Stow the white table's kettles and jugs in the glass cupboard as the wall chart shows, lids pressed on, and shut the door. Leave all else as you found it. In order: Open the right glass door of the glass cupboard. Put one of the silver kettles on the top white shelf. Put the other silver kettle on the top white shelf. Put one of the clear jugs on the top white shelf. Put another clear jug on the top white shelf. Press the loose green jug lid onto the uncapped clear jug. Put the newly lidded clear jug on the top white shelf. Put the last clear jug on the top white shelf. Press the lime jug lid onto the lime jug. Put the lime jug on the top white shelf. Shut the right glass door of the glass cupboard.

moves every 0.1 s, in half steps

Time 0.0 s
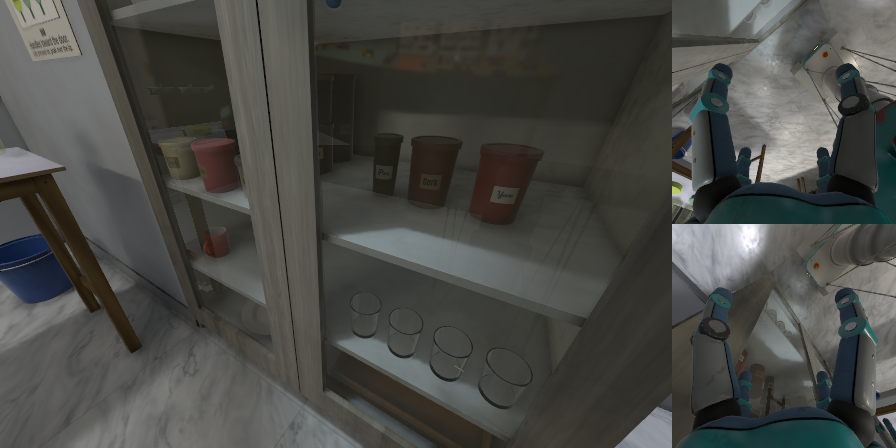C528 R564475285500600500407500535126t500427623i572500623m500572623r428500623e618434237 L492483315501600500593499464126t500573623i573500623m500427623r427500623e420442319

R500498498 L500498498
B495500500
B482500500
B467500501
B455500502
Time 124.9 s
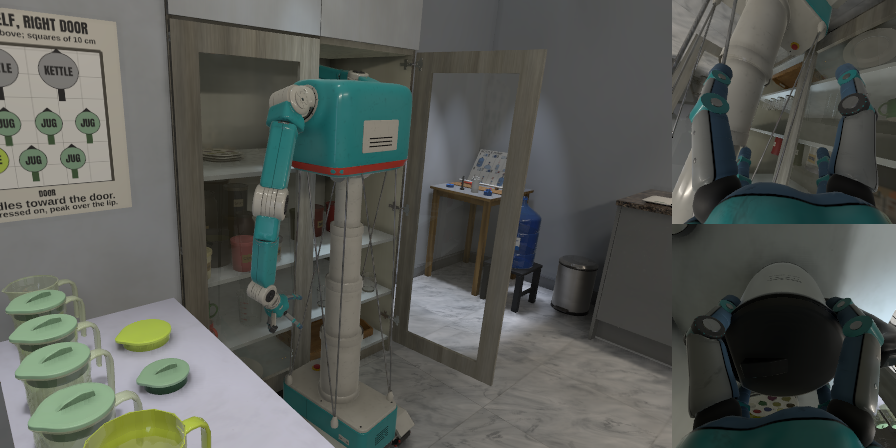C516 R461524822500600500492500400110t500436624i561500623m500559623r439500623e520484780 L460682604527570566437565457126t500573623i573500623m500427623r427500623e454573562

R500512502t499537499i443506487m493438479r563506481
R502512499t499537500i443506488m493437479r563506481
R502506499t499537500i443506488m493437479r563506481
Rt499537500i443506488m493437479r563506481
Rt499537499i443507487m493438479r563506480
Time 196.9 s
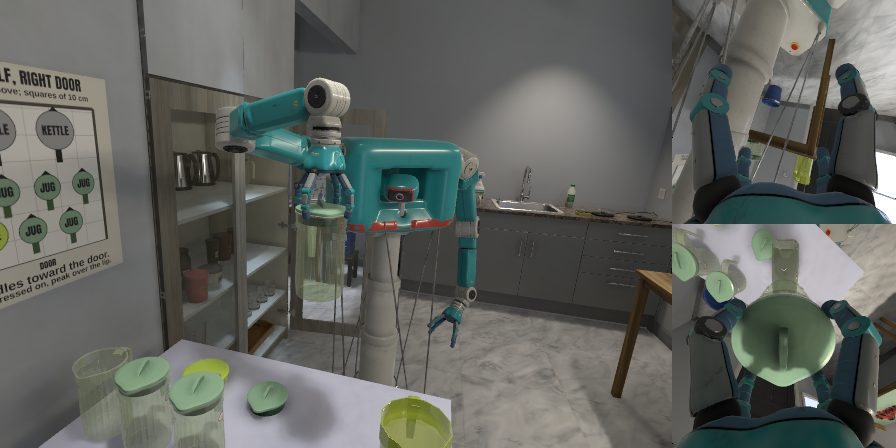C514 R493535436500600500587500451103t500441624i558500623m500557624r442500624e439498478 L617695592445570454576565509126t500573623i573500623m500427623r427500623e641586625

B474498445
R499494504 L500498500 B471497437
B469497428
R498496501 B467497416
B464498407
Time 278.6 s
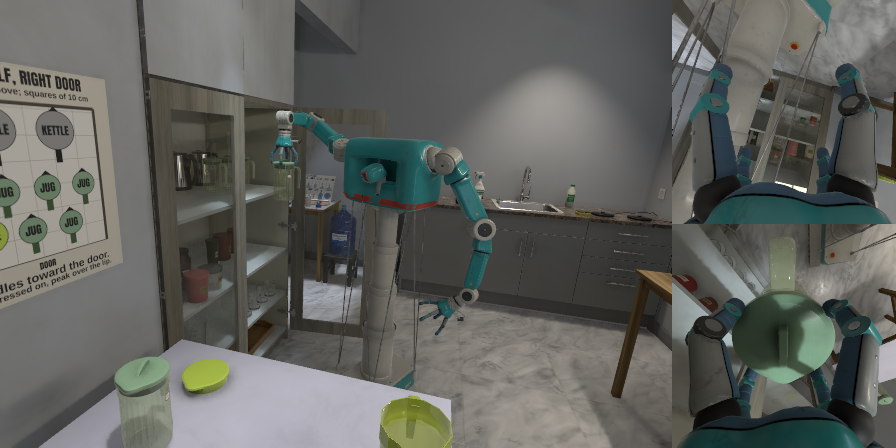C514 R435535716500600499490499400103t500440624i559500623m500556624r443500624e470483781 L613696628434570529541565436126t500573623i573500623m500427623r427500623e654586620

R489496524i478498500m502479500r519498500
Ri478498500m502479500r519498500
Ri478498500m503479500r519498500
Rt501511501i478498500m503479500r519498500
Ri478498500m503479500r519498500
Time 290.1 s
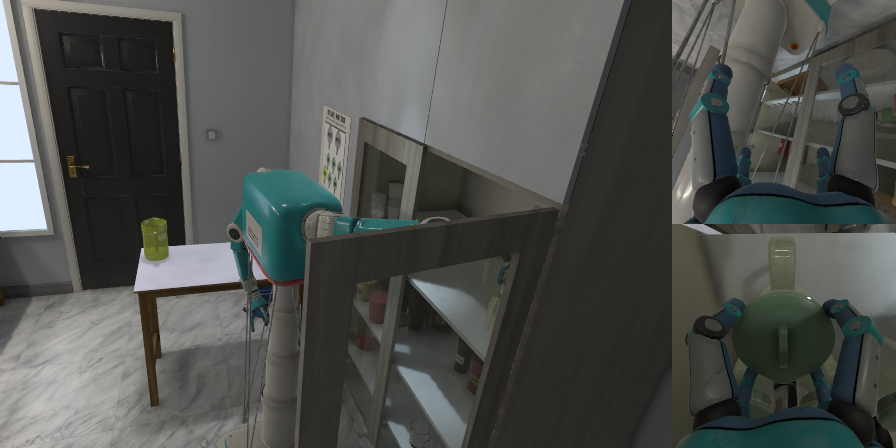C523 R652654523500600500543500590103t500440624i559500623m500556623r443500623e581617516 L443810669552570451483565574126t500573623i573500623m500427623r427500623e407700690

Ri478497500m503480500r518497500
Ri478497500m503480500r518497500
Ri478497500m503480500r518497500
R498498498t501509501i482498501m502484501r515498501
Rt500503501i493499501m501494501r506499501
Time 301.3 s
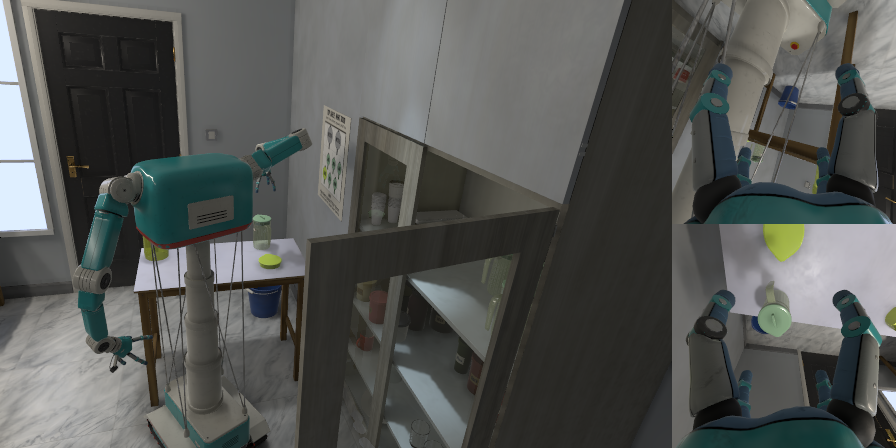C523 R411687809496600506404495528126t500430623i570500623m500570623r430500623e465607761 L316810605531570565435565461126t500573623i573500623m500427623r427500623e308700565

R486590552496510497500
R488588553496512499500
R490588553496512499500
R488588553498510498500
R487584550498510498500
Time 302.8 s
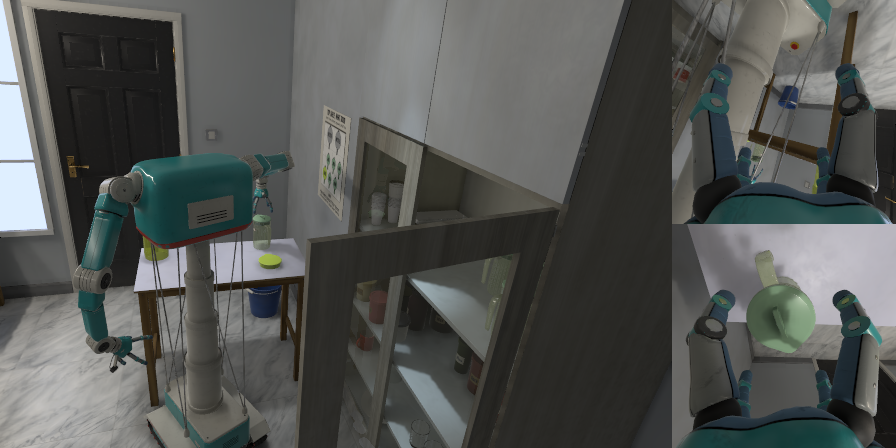C523 R405728832500600500409500541126t500430623i570500623m500570623r430500623e444640779 L316810605530570565435565461126t500573623i573500623m500427623r427500623e308700565

R504528503500476500500
R503532505500474500500
R502534502500474500500
R502532502500476500500
R502530502500482500500
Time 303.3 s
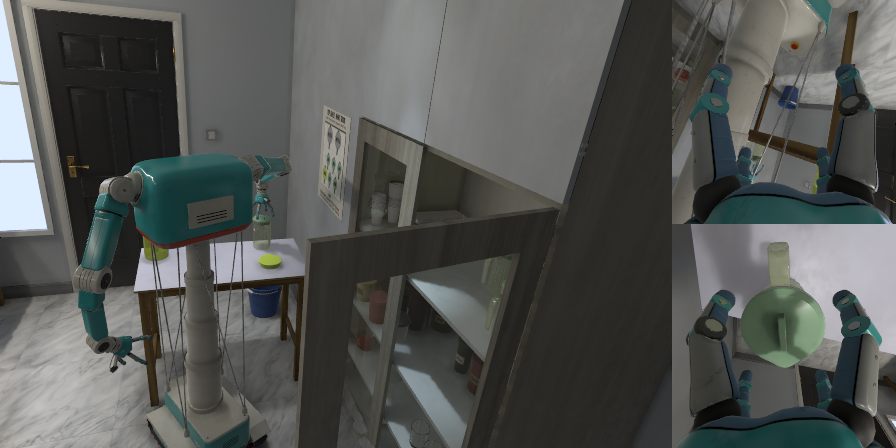C523 R406736832500600500402500519126t500430623i570500623m500570623r430500623e441646779 L316810605530570565435565461126t500573623i573500623m500427623r427500623e308700565

R500530502500488500500t500505500i496500500m500496500r504500500
R500532500t500512500i488500500m500489500r512500500
R500530500t500512500i488500500m500489500
R502518500t500509500i489500500m500489500r511500500
Rt500497500i498500500m500490500r511500500
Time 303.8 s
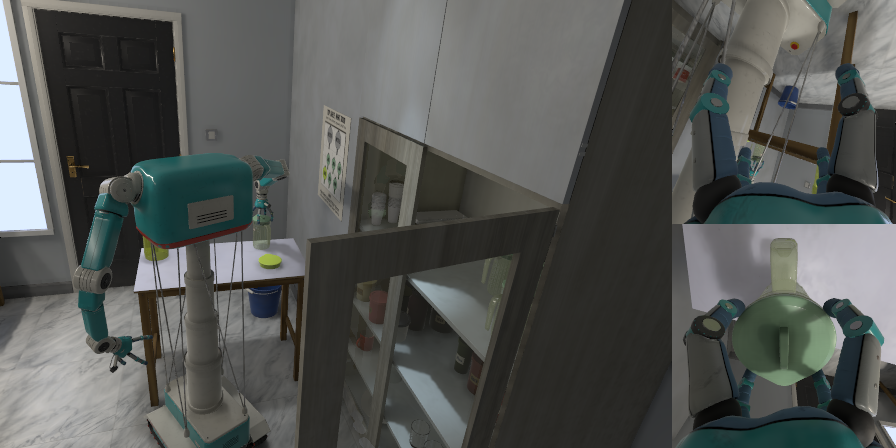C523 R406744833500600500401500514105t500441623i560500623m500559623r441500623e437652779 L316810605530570565435565461126t500573623i573500623m500427623r427500623e308700565

Ri496500501m500497501r503500501
Rt500503501i487500501m500491501r510500501
Rt500511502i478500501m500482501r519500501
Rt500512501i477500500m500480500r521500500
Rt500510501r521500500
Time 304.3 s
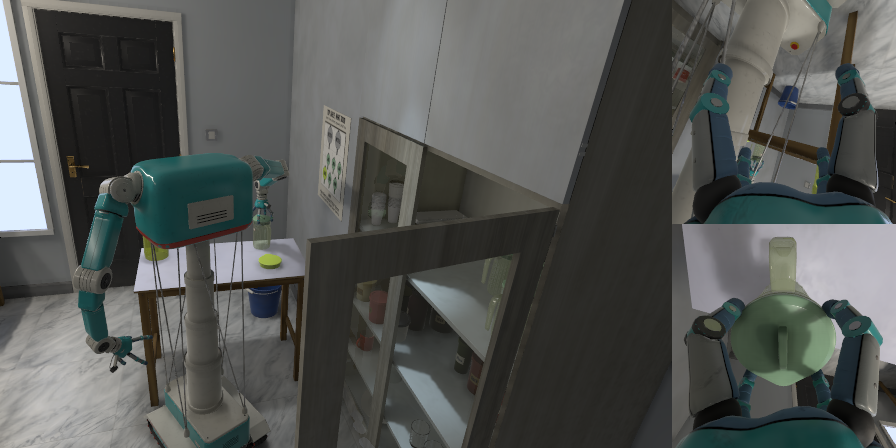C523 R406744833500600500401500514103t500440624i558500623m500556624r443500623e437652779 L316810605530570565435565461126t500573623i573500623m500427623r427500623e308700565

hold
hold
R500472498
R500444498
R501416496e533438500
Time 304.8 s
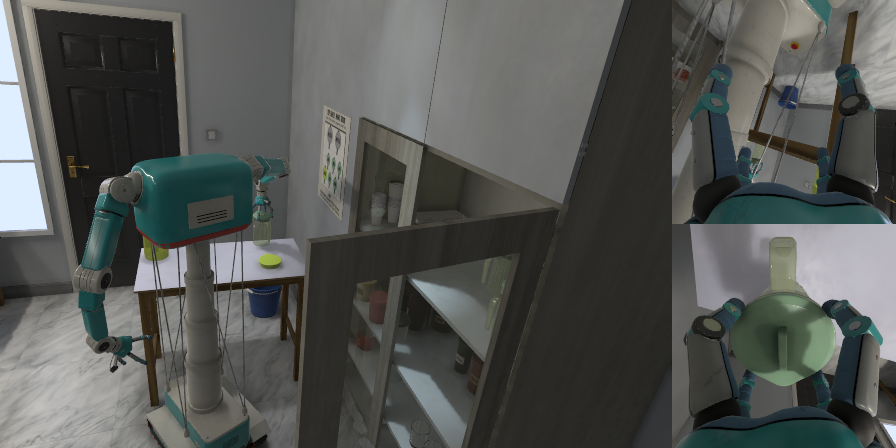C523 R406737832500600500401500514103t500440624i558500623m500556624r443500623e440648779 L316810605530570565435565461126t500573623i573500623m500427623r427500623e308700565

R501402484500502500500e537428499
R504398468500504500500
R507402452500506500500
R509406443500508500500
R508410436498508500500
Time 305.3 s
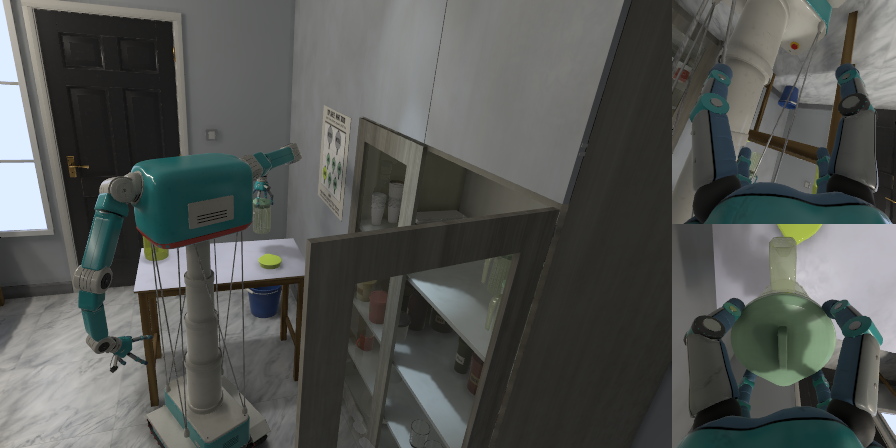C523 R408712822500600501402500519103t500440624i558500623m500556624r443500623e453628775 L316810605530570565435565461126t500573623i573500623m500427623r427500623e308700565

R506412436498508500500
R508412436498508500500
R508410436500508500500
R508410436500508500500
R508412436500508502500
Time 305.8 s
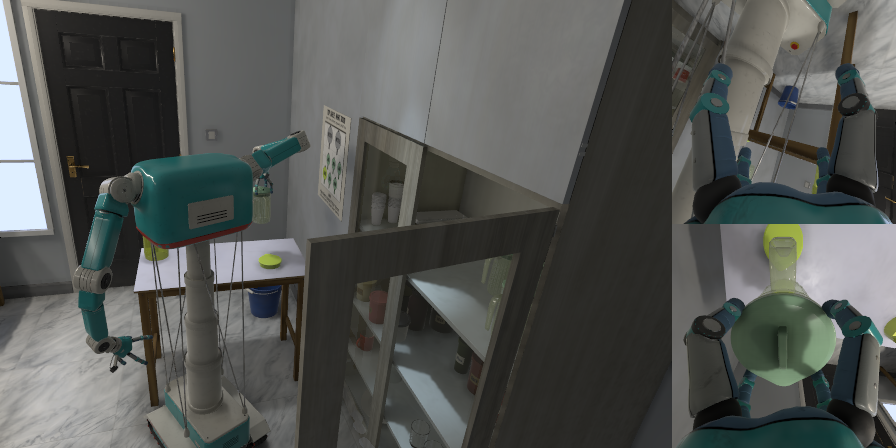C523 R409688805500600501403500526103t500440624i558500623m500556624r443500623e463610764 L316810605530570565435565461126t500573623i573500623m500427623r427500623e308700565

R508412436498508502500
R510412437498508500500
R510412437498508500500
R508412436500508500500e525464442
R507412438500508500500
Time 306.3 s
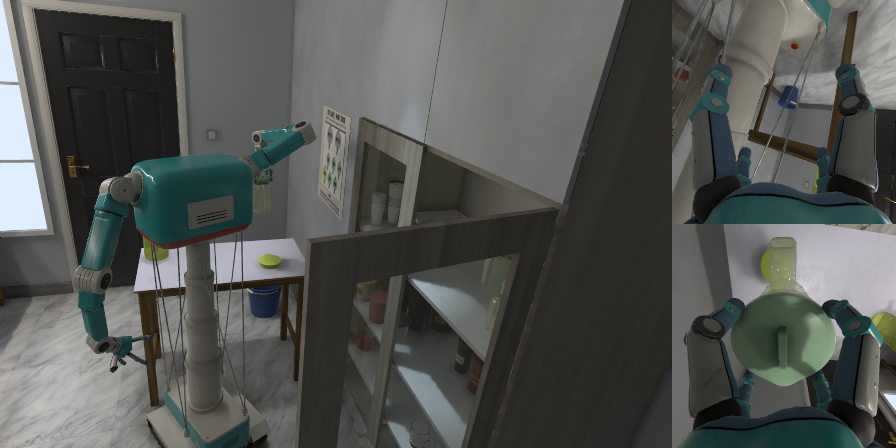C523 R412665788500600501406500533103t500440624i558500623m500556624r443500623e470596749 L316810605530570565435565461126t500573623i573500623m500427623r427500623e308700565

R509416441498508500500
R508424447498508500500
R504438456500506500500
R504454468500504500500
R503474484
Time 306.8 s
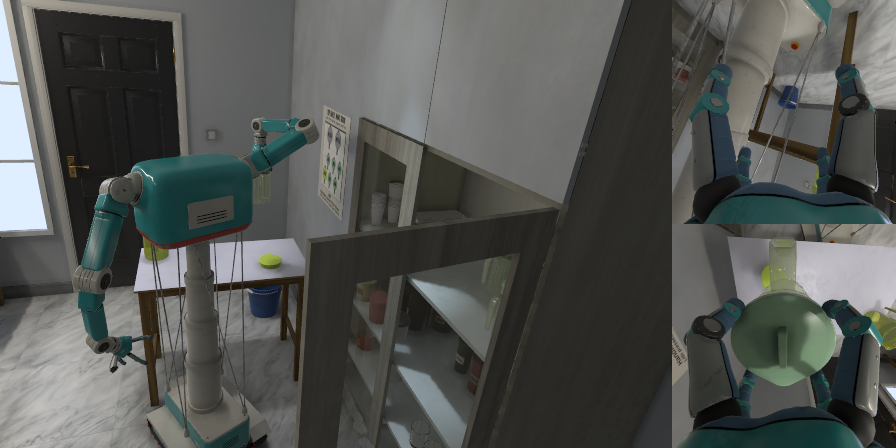C523 R413649776500600501408500538103t500440624i558500623m500556624r443500623e474591736 L316810605530570565435565461126t500573623i573500623m500427623r427500623e308700564

hold
R500498502498500500500
hold
hold
B496500495
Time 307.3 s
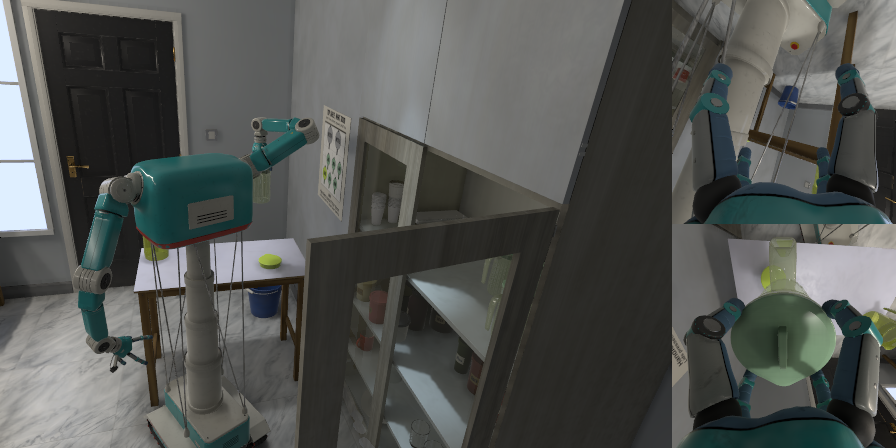C523 R413649776500600500408500538103t500440624i558500623m500556624r443500623e474591736 L316810605530570565435565461126t500573623i573500623m500427623r427500623e308700564

B488500487
B480500476
R510496490 L503498496 B473500466
B465500457
B457500447
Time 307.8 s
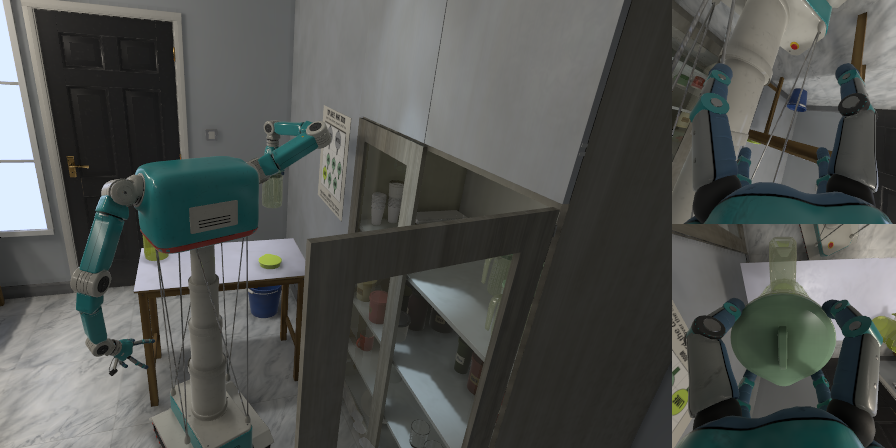C523 R434649760500600500412500547103t500440624i558500623m500556624r443500623e488591718 L321810599537570562432565467126t500573623i573500623m500427623r427500623e309700560

R502496500 B450500438
B445500429
L500498498 B440501420
B436501411
R502498498 B432502405
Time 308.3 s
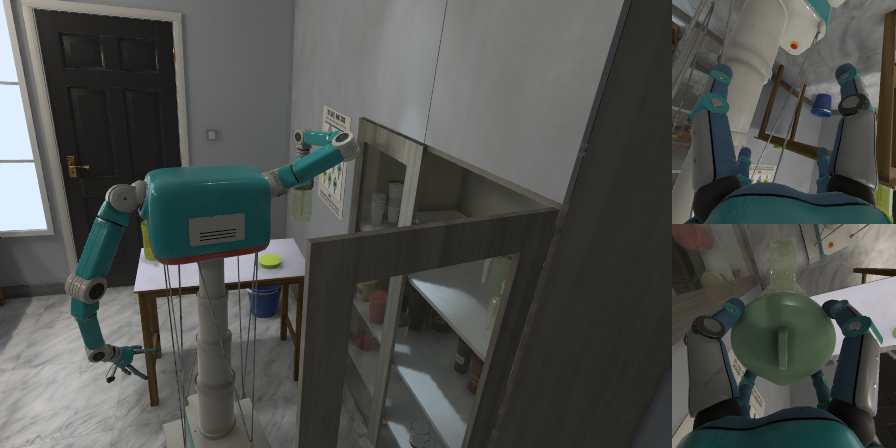C523 R475649719500600500424500565103t500440624i558500623m500556624r443500623e518591668 L330810587549570552426565482126t500573623i573500623m500427623r427500623e309700551

L500498500 B430504400
B429504396
B428504396
B428506398
B429507401
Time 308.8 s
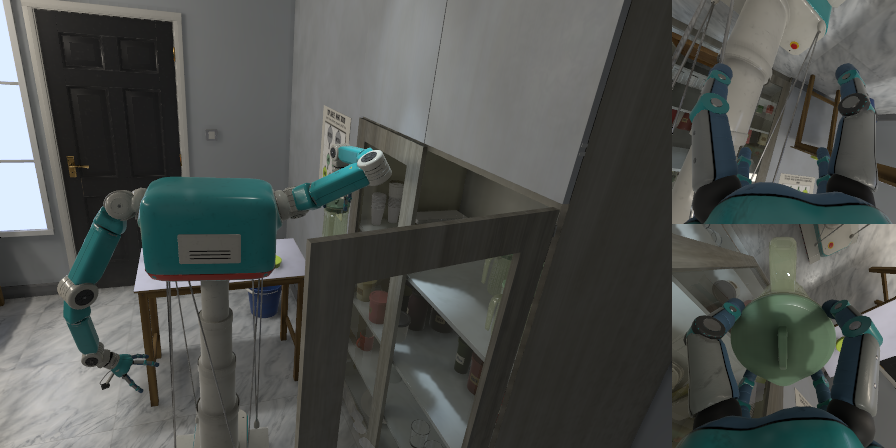C523 R516649654500600500447500585103t500440624i558500623m500556624r443500623e540591594 L337809572562570535424565506126t500573623i573500623m500427623r427500623e307700544

B433506408
B437506414
B441508422
L500498500 B445508435
R492494499 B452507448
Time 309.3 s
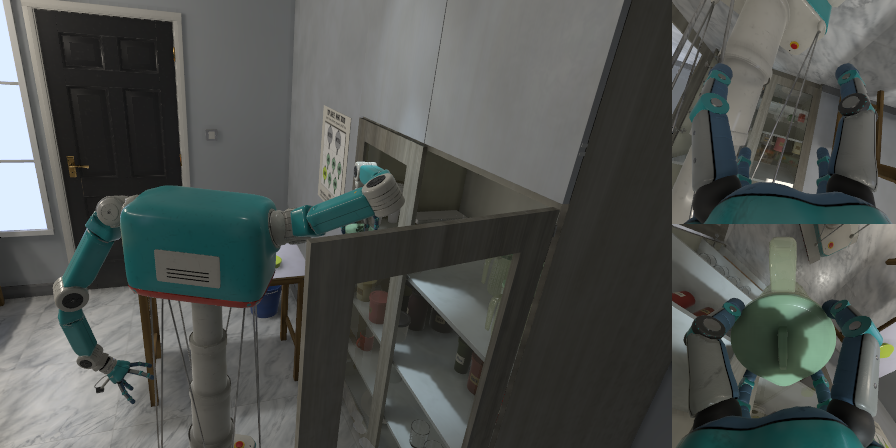C523 R534649595500600500470500595103t500440624i558500623m500556624r443500623e541591523 L340810561569570519428565525126t500573623i573500623m500427623r427500623e303700541

B459507458
R504500507 B467507471
R503498506 L500498500 B475508488
R496496507 B484509500
B493509508
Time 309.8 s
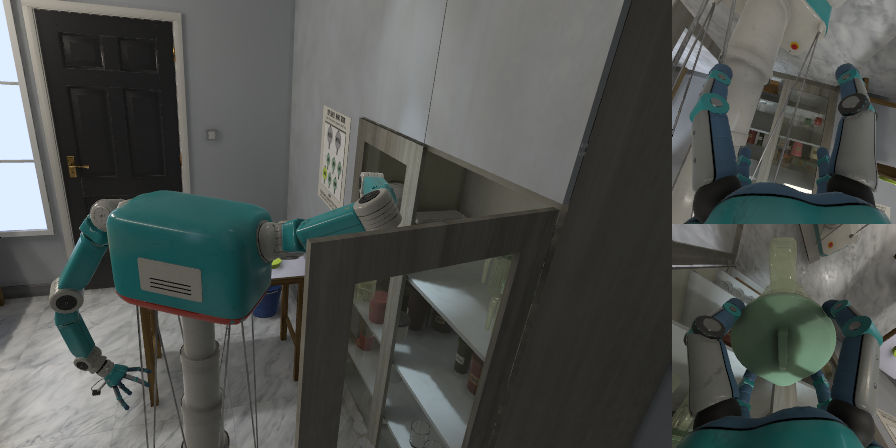C523 R536648561500600500483500599103t500440624i558500623m500556624r443500623e535591489 L340810553571570509432565534126t500573623i573500623m500427623r427500623e301700540

B502509505
B512508490
B522507467
R500498503 B532505445
R503498500 B541503426
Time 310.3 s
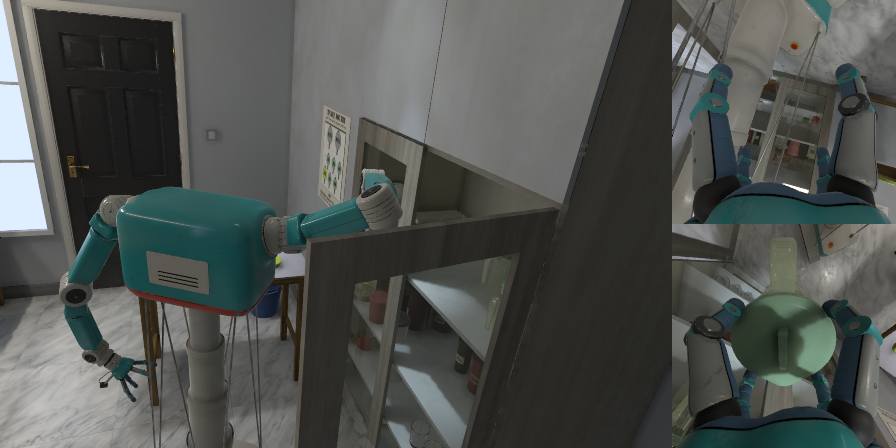C523 R539649571500600500485500599103t500440624i558500623m500556624r443500623e537591499 L343810567571570508433565535126t500573623i573500623m500427623r427500623e303700549

Ri478499500r521499500 L502498504 B550501414
Ri478499500r521499500 B557500406
R502498501i478499500r521499500 B562498401
Ri478499500r521499500 B566497397
Ri478499500r521499500 L502496501500502500500 B568496397
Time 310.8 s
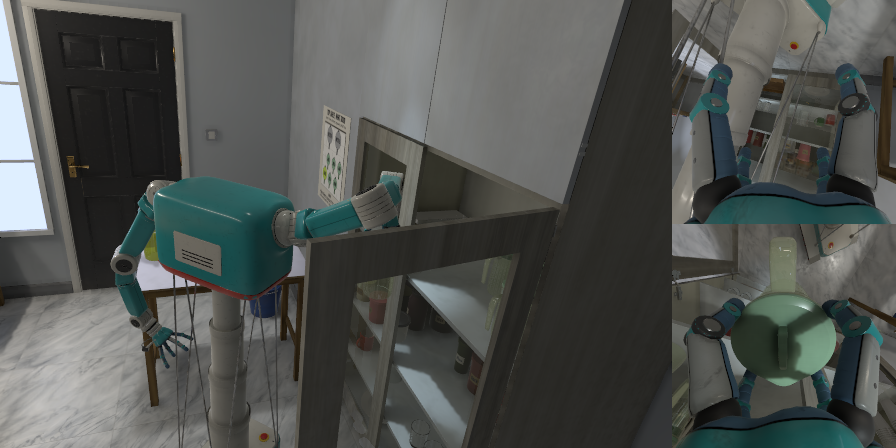C523 R554649568500600500510500599103t500440624i558500623m500556624r443500623e533591498 L362810613571570489444565551126t500573623i573500623m500427623r427500623e319700603

Ri478499500r521499500 B568494401
Ri478499500r521499500 B566493407
Ri478499500r521499500 B562493417
Ri478499500r521499500 L499498497 B556492430
Ri478499500r521499500 B548491444
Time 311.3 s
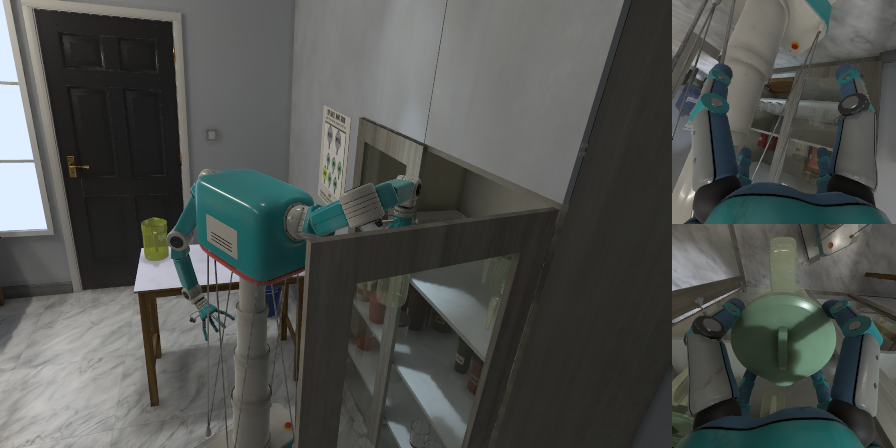C523 R565649557500600500539500592103t500440624i558500623m500556624r443500623e525591497 L394810655565570469461565565126t500573623i573500623m500427623r427500623e350700659

Ri478499500r521499500 L498498498 B538490463
R498496500i478499500r521499500 L498498498500498500500 B528490483
R500496502i478499500r521499500 L496498496 B517489504
Ri478498500r521498500
Ri478498500r521498500
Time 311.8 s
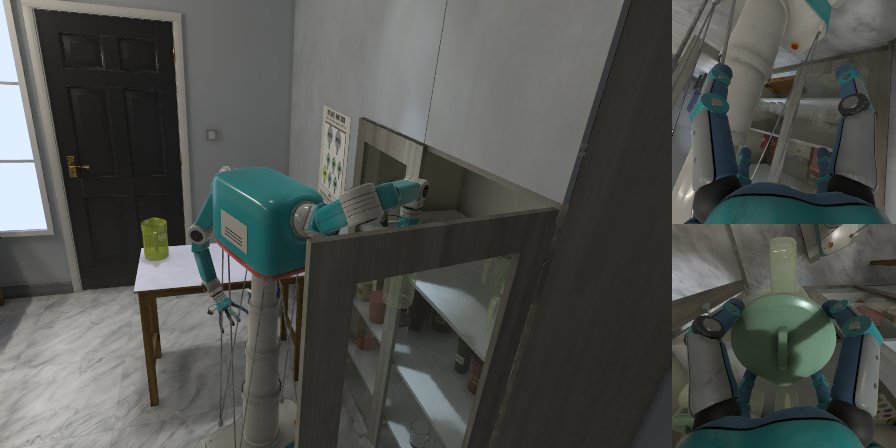C523 R569649557500600500545500589103t500440624i558500623m500556624r443500623e524591498 L405810666562570465465565567126t500573623i573500623m500427623r427500623e365700678

Ri478498500r521498500
Ri478498500r521498500
Ri478498500r521498500
Ri478498500r521498500
R500498500i478498500r521498500
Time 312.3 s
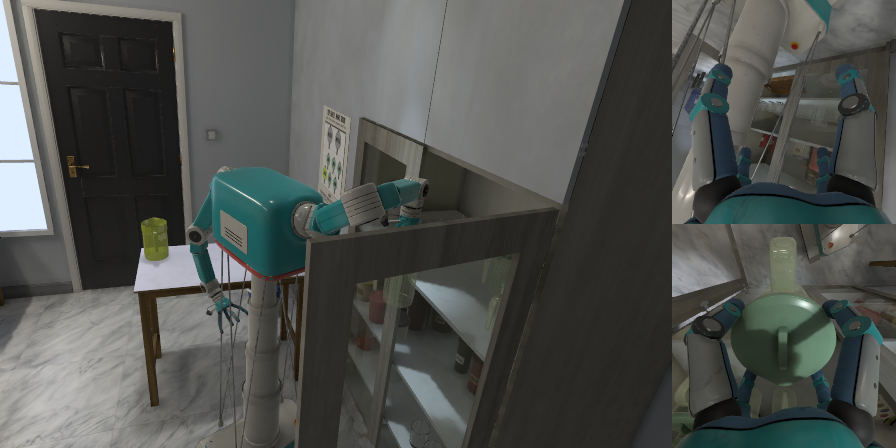C523 R570649558500600500544500590103t500440624i558500623m500556624r443500623e526591500 L405810665563570465465565567126t500573623i573500623m500427623r427500623e365700676

Ri478498500r521498500
Ri478498500r521498500
Ri478498500r521498500
R510498499i478498500r521498500 B500500500
R531498494i478498500m499482500r521498500
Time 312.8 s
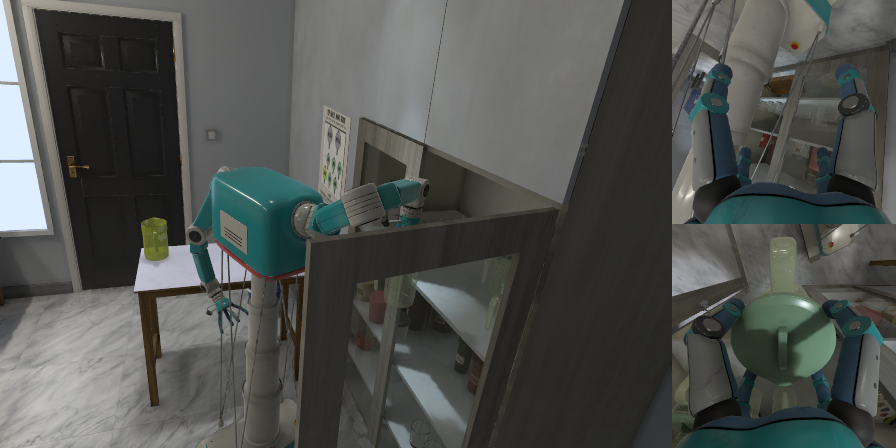C523 R571649558500600500544500590103t500440624i558500623m500556624r443500623e527591500 L405810666563570466465565567126t500573623i573500623m500427623r427500623e365700677

R560498491i478498500m499482500r521498500
R579496483i478498500m499482500r521498500
R589494477i478498500m499482500r521498500
R596496475i478498500m499482500r521498500
R601498482i478498500m499482500r521498500
